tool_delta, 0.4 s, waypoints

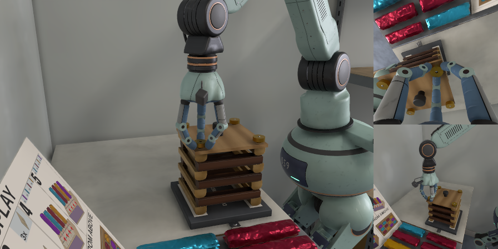R 31 246 654, 0 100 0, -84 0 54, 22, tips 0 -18 148, 18 9 148, -16 11 149. Base. Camera 444, 0 31 95, 100 0 0

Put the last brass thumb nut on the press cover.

R502501501500500603484t500508496i485497494m510493495 B501500500
